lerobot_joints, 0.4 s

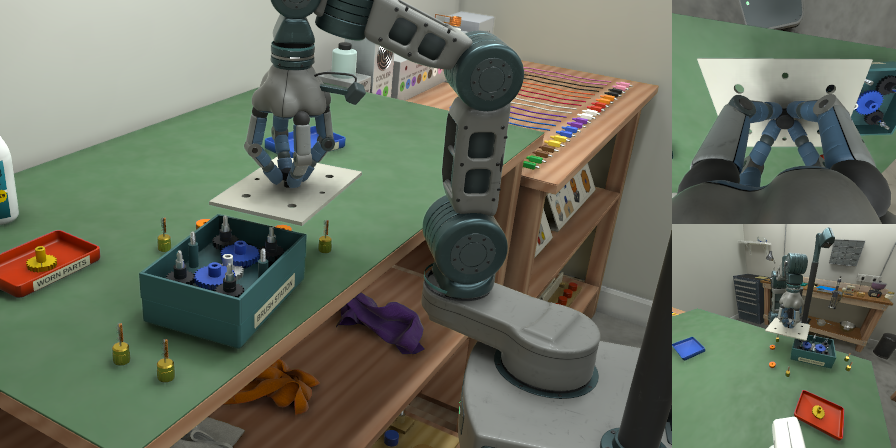R joints 23 -43 -7 82 -1 104 -14, 469 34 1211, 0 0 -100, 82 58 0, 18, tips 0 -17 156, 19 0 157, 0 20 157, -18 0 157. Torso joints 591. Base. Camera 151 1064 1653, 21 -87 -44, -97 -26 5
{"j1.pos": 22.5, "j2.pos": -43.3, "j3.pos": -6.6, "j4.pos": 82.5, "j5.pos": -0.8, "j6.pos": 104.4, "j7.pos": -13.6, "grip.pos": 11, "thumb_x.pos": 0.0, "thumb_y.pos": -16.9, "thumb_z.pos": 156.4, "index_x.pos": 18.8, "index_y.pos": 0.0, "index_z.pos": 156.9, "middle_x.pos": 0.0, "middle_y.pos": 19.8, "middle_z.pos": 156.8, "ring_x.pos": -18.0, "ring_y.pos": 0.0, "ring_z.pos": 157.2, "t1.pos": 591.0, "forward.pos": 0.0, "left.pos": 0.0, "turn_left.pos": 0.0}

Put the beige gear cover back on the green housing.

{"j1.pos": 12.2, "j2.pos": -41.5, "j3.pos": 2.4, "j4.pos": 73.0, "j5.pos": 0.4, "j6.pos": 104.7, "j7.pos": -7.9, "grip.pos": 2, "thumb_x.pos": 0.0, "thumb_y.pos": 0.3, "thumb_z.pos": 146.4, "index_x.pos": -9.1, "index_y.pos": 0.0, "index_z.pos": 139.1, "middle_x.pos": 0.0, "middle_y.pos": -7.6, "middle_z.pos": 140.3, "ring_x.pos": 10.2, "ring_y.pos": 0.0, "ring_z.pos": 139.0, "t1.pos": 591.0, "forward.pos": 0.0, "left.pos": 0.0, "turn_left.pos": 0.0}
